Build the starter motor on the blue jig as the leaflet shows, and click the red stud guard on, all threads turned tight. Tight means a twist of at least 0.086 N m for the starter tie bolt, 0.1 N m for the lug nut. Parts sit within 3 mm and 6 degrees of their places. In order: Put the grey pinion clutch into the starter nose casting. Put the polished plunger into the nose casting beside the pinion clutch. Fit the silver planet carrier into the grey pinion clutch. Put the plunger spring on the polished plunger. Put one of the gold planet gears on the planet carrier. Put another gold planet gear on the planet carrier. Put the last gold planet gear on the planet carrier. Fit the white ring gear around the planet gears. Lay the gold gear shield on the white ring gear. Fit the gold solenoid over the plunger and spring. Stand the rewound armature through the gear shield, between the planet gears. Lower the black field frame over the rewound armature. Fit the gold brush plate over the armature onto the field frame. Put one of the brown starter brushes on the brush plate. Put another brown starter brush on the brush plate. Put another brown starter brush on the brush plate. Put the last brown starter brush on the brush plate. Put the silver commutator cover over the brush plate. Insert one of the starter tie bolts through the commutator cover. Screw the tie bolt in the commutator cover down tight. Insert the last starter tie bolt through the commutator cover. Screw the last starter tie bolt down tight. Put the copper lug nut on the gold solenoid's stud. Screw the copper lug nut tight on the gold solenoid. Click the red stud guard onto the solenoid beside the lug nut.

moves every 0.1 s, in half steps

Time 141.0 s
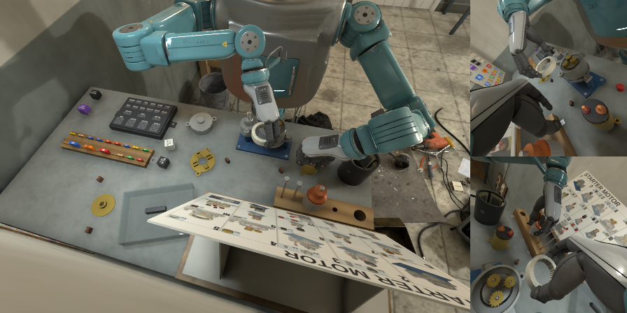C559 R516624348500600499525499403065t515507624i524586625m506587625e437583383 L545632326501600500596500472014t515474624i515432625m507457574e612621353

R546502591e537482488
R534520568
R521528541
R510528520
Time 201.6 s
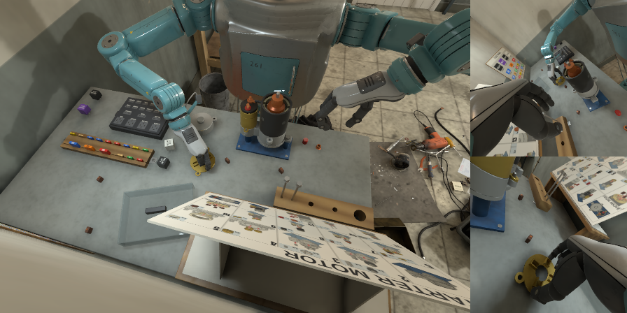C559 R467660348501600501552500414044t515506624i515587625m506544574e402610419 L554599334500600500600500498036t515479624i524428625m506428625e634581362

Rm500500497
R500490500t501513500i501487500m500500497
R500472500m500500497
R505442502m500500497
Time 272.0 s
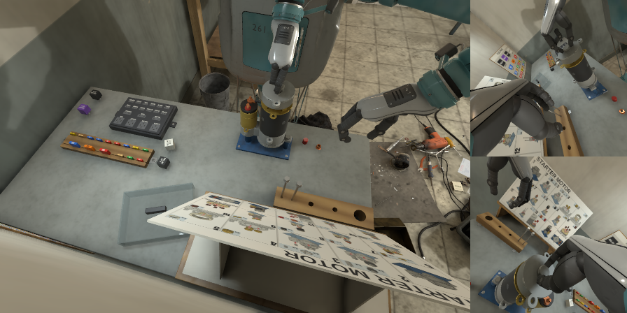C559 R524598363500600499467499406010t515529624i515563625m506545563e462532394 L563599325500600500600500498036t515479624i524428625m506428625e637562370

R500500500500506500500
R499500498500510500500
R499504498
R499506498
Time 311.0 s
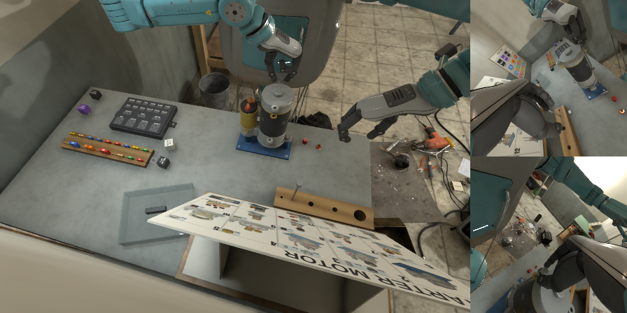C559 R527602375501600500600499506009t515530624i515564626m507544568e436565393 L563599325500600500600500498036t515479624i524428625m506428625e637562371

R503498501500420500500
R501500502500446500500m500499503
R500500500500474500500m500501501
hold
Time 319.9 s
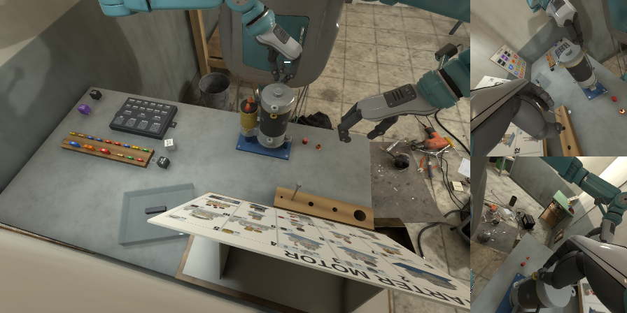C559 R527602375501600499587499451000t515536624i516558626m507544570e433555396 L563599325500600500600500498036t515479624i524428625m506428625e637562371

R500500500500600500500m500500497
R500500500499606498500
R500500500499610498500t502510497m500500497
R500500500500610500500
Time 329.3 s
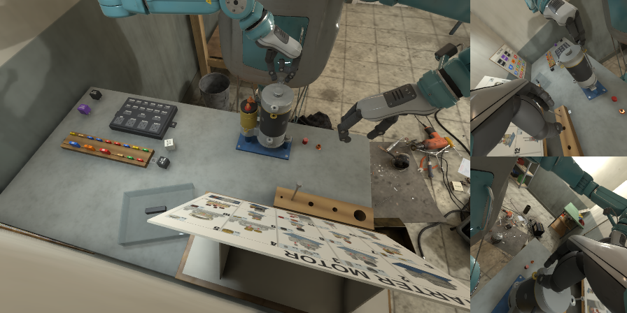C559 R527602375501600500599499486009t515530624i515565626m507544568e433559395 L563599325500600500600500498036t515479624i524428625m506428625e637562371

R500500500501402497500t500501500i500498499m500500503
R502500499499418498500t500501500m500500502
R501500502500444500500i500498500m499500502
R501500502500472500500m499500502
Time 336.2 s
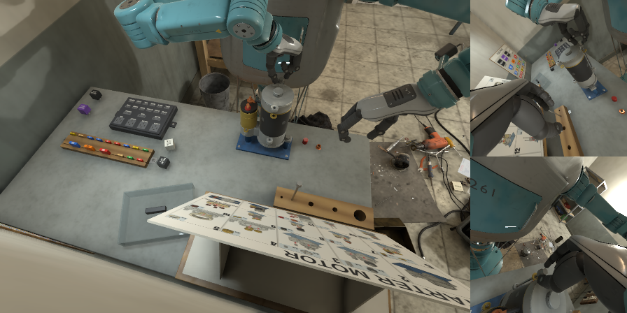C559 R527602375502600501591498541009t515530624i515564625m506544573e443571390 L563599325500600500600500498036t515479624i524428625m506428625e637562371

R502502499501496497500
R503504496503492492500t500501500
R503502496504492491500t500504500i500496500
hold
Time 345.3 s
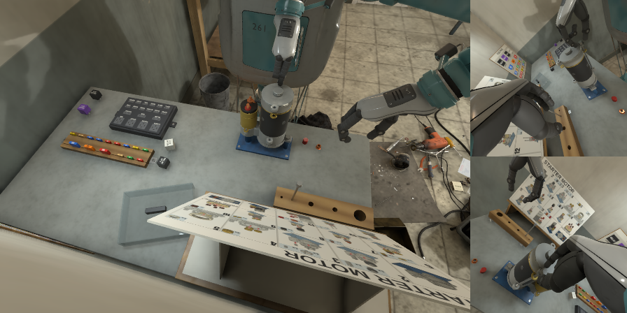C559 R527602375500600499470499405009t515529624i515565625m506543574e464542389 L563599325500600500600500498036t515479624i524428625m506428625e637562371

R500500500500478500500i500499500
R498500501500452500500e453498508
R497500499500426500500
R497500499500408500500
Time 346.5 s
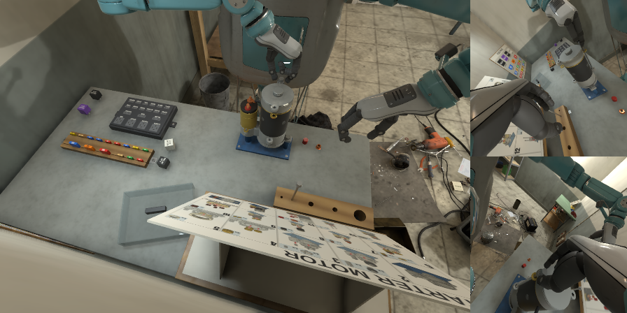C559 R527602375502600500593498464009t515529624i515564625m506543574e432555396 L563599325500600500600500498036t515479624i524428625m506428625e637562371

hold
hold
hold
hold
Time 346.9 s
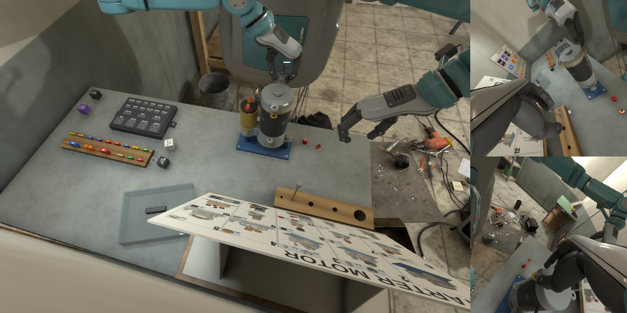C559 R527602375502600500594498465009t515529624i515564625m506543574e432555396 L563599325500600500600500498036t515479624i524428625m506428625e637562371

R499502498495490491500
R497504499494482483500t500503500i500497500
R497504499495486487500t500505500i500495500
hold
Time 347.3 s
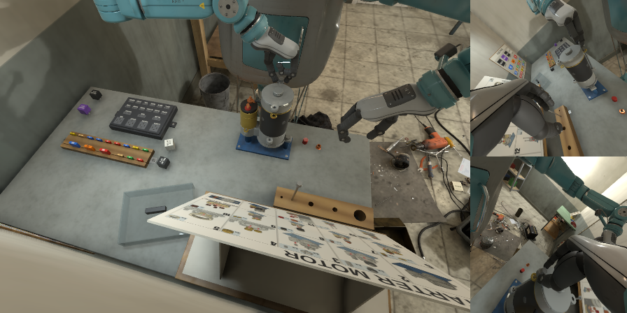C559 R527602375510599497596490473004t515533624i515560626m506543574e429560398 L563599325500600500600500498036t515479624i524428625m506428625e637562371

R503500501500498500500t500505500i500495500
R500500500t500504500i500495500
Rt501500500i501494500
Rt502513495i502488495m500500499
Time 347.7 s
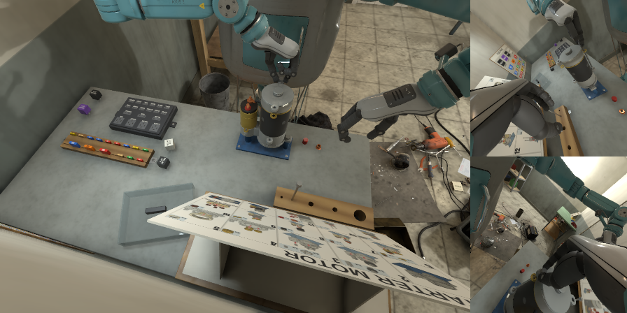C559 R527602375510599497596490474002t515534625i516558627m506543574e429560398 L563599325500600500600500498036t515479624i524428625m506428625e637562371

Rt503526489i505475487m500500497
Rt504535482i507467480
R501500502500506500500t504534483m500500497
R501500502500514500500t504533484m500500497
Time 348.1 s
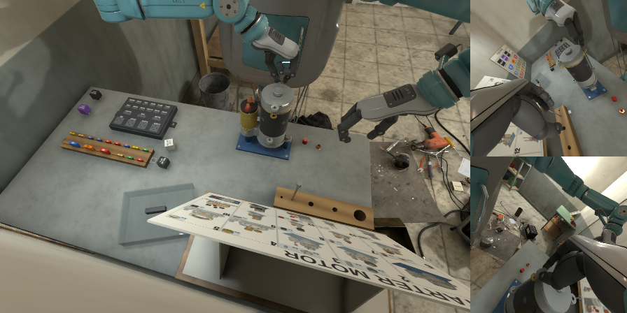C559 R527602375510599497595490471000t515536624i516557625m506543571e429560398 L563599325500600500600500498036t515479624i524428625m506428625e637562371

R501500502500528500500m500500497
R501500502500544500500m500500497
R501500502500552500500
R501500502500554500500m500500497
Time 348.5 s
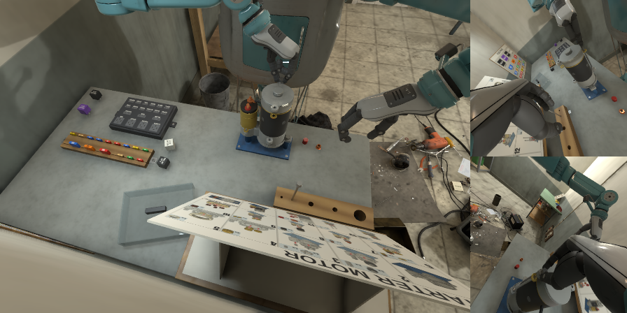C559 R527602375508600494582490444000t511537623i517556625m506544568e430556398 L563599325500600500600500498036t515479624i524428625m506428625e637562371

R500500500502554499500e523480488
R499500498499550498500t510532484i506468482m500500497
R497498499499532498500
R497498499m500501497
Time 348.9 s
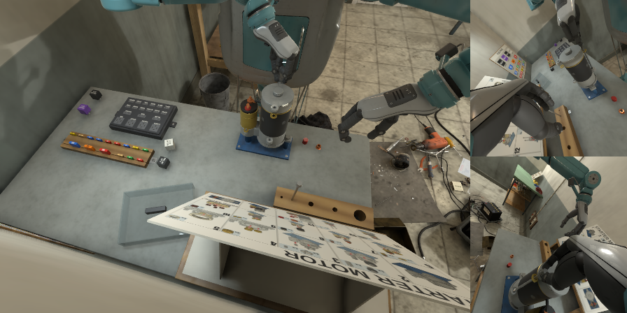C559 R528602375507599492563489423000t509537623i517555625m506544565e435554395 L563599325500600500600500498036t515479624i524428625m506428625e637562371

R497498499500504500500
Rt514532484i506470483
hold
hold
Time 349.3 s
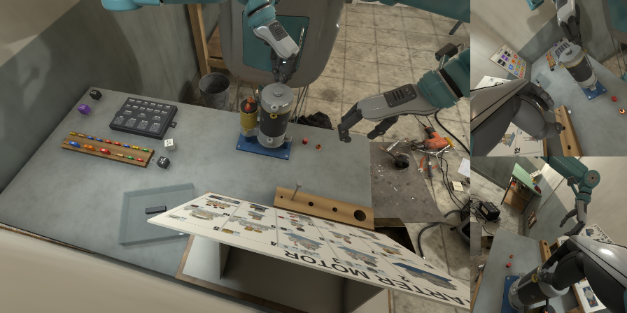C559 R528602375507599492562489422000t509537623i517555625m506545563e435553395 L563599325500600500600500498036t515479624i524428625m506428625e637562371

hold
R497498499500510500500t515533484i506470483
R497498499500520500500
R497498499500518500500
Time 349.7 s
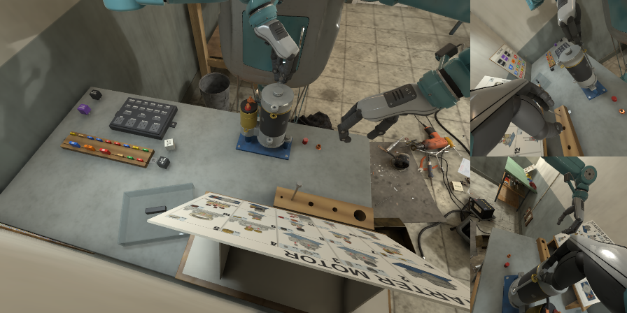C559 R528602375506599491555489417000t509537623i517555625m506545563e437553394 L563599325500600500600500498036t515479624i524428625m506428625e637562371

Rt516533483
hold
hold
hold
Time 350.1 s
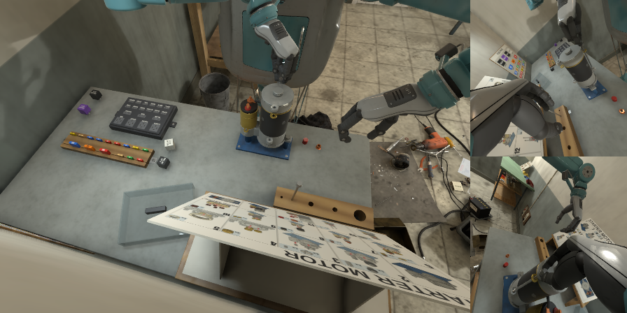C559 R527602375506599491554489416000t509537623i517555625m506545563e438553394 L563599325500600500600500498036t515479624i524428625m506428625e637562371

Rt517533483
hold
hold
Rt509518494i502484493
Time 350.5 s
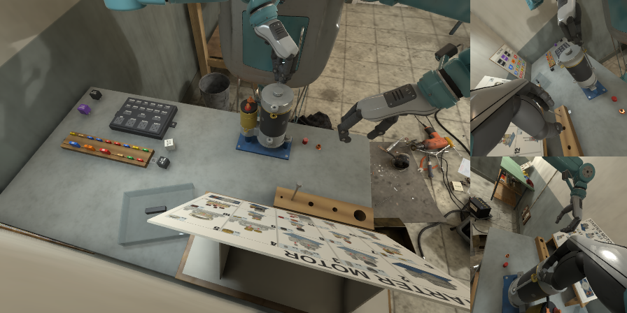C559 R527602375506599491554489416000t510537623i517556625m506545563e438553394 L563599325500600500600500498036t515479624i524428625m506428625e637562371

Rt499500500i500499500
Rt499499500i500501500
R497500499t500499500i500501500
Rt501499499i500501499
Rt501498499i500502499
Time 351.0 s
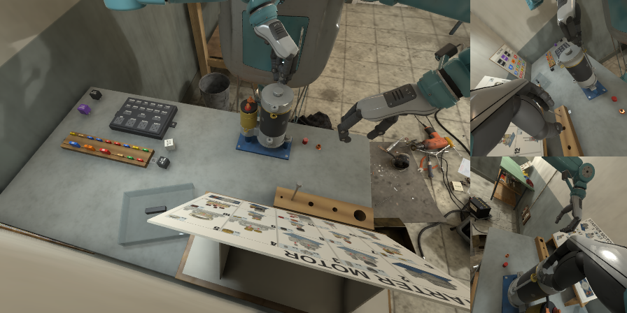C559 R527602375506599491554489416002t509534624i517558625m506545563e437553394 L563599325500600500600500498036t515479624i524428625m506428625e637562371

Rt503494500i499506500m500499504
Rt504495501i499507500
Rt504497501i499505500m500498505
Ri499501500m500500506
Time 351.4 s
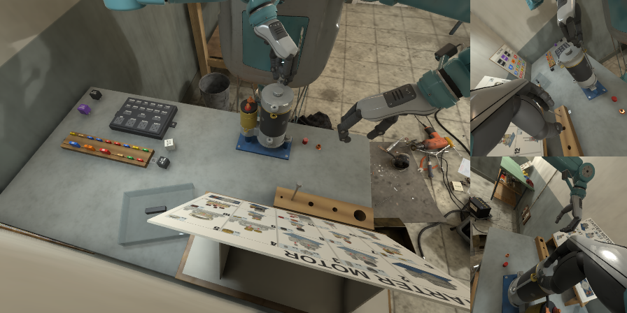C559 R527602375506599491554489416009t513530624i516564625m506544566e437553394 L563599325500600500600500498036t515479624i524428625m506428625e637562371

R500500500506500504500t502500501m500500505
R502498499513500509500m500501504
R504496498513500509500
Rm500500502
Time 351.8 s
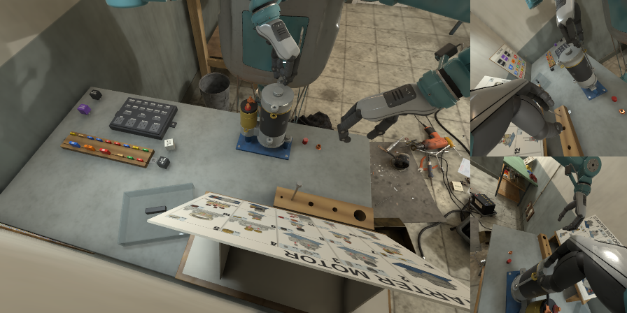C559 R527602375502600497554496416010t515529625i515565625m506543572e439551393 L563599325500600500600500498036t515479624i524428625m506428625e637562371

R500498500m500500502
hold
hold
R500500500
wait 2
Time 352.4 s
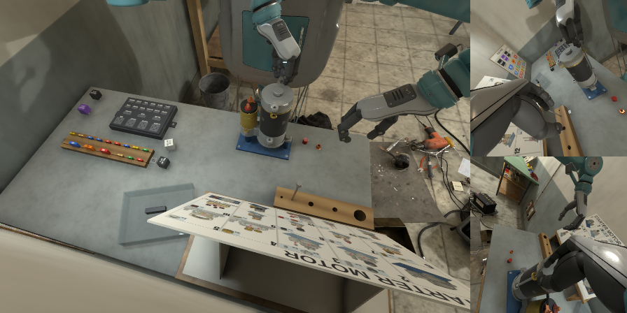C559 R527602375501600498554498416010t515529625i515565625m506543574e440551393 L563599325500600500600500498036t515479624i524428625m506428625e637562371

hold
R500498500t500497500i500503501
R500486500
R499472494t500497500i500502500
R503462465500506500500
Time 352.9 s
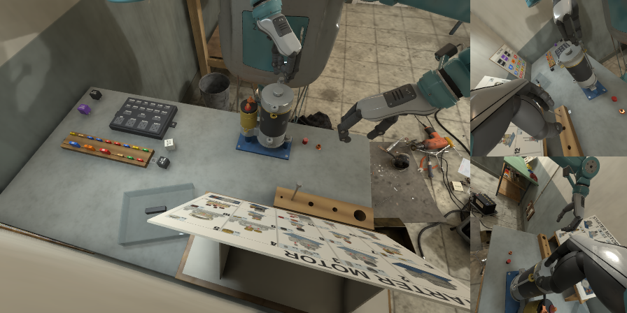C559 R527599374501600498554498416014t515527625i515567626m506543574e439549394 L563599325500600500600500498036t515479624i524428625m506428625e637562371

R509460433500510500500e516480496
R513472402499512498500e525486492
R514486385497514499500e535502485
R514500376497516499500e541514479
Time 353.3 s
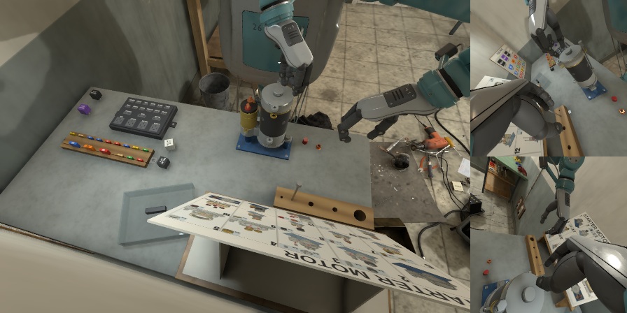C559 R530593353501600498546497411014t515526625i516567625m506544574e444547392 L563599325500600500600500498036t515479624i524428625m506428625e637562371

R514512376497516499500e546524477
R514522376495514498500e551528476
R515530378495514498500e558532477
R513540384496514500500e568532479
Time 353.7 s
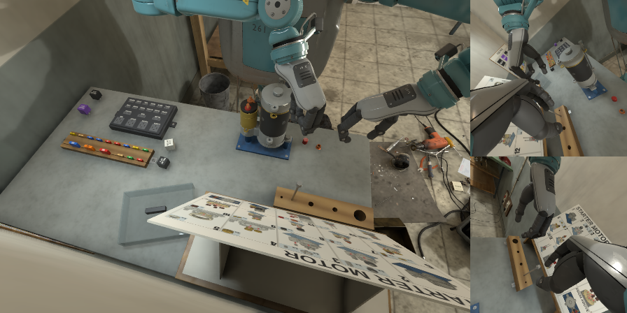C559 R532596331502600496537496407014t515526625i516567625m506544574e456552387 L563599325500600500600500498036t515479624i524428625m506428625e637562370

R512552391496516500500
R510564410496514500500
R509570433497512499500
R504560460497508499500
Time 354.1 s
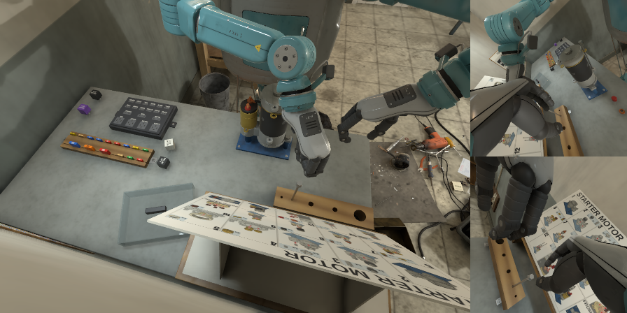C559 R534610311501600495527495404014t515526625i516567625m506544574e469561384 L563600325500600500600500498036t515479624i524428625m506428625e637562371

R502546481496506500500
R502526495
hold
hold
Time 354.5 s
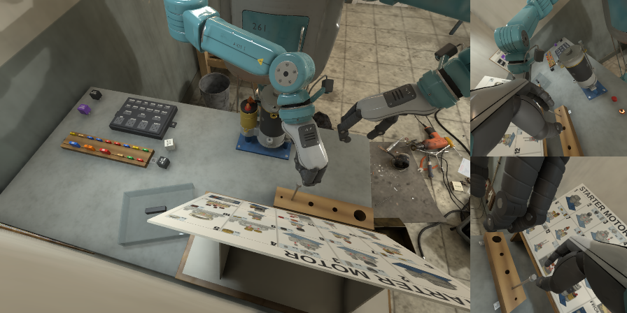C559 R534614310501600493526493404014t515526625i516567625m506544574e472565384 L563599325500600500600500498036t515479624i524428625m506428625e637562371

hold
hold
R499508498
R499518498501500497500
R499528498501498497500
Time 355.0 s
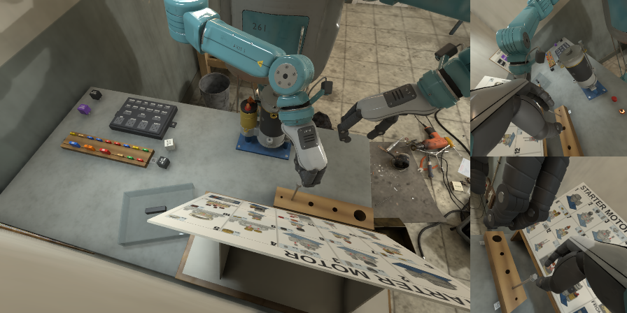C559 R534615309501600493526493404014t515526625i516567625m506544574e472566384 L563599325500600500600500498036t515479624i524428625m506428625e637562371

R498534496t500502500i499499500e497532499
R499538498t501506499i500497499m500500499
R500536500t501502500i500499500m499500500
R502526499
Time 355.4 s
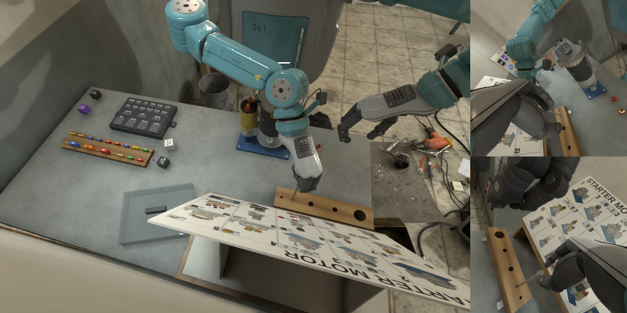C559 R534623309503600494526493404010t515530624i515565625m506544574e471571384 L563599325500600500600500498036t515479624i524428625m506428625e637562371

R500520500t500498500m500500501
hold
R500504500
hold
hold
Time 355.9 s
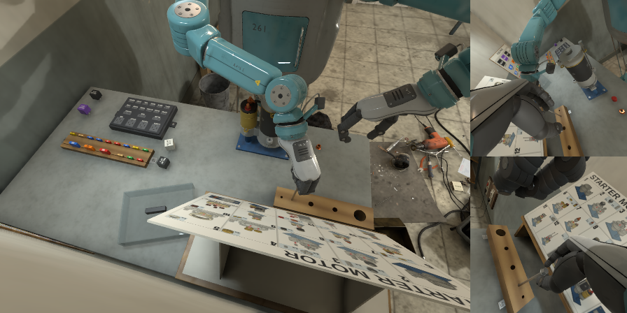C559 R534626309502600494526493404012t515528624i515566625m506543575e472573384 L563599325500600500600500498036t515479624i524428625m506428625e637562371

Rt500505500i500496500
hold
Rt500505500i500495500
Rt500504500i500495500
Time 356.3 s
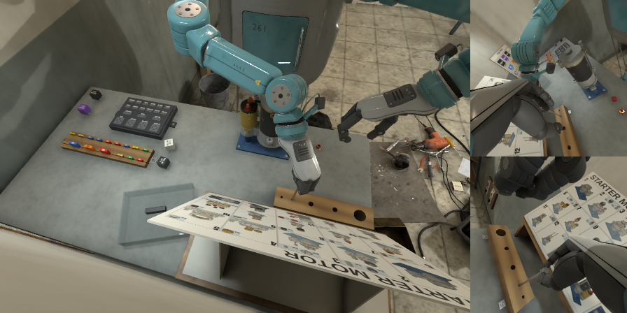C559 R534626309502600494526493404005t516533624i516562625m506543575e472573384 L563599325500600500600500498036t515479624i524428625m506428625e637562371

Rt499504500i500495500
Rt500504500i501495500
Rt500503499i500497499m500500499
Rt501507497i501492497m500500497
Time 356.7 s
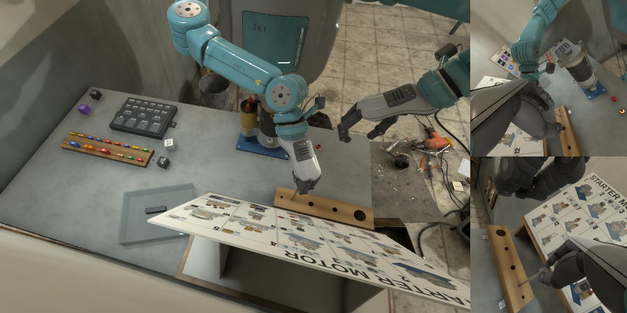C559 R534626309503600494526493404002t515534625i516559626m506544574e472573384 L563599325500600500600500498036t515479624i524428625m506428625e637562371

Rt502512495i502488495
Rm500500497
Rt501512496i502489496m500500497
R499498498m500500497
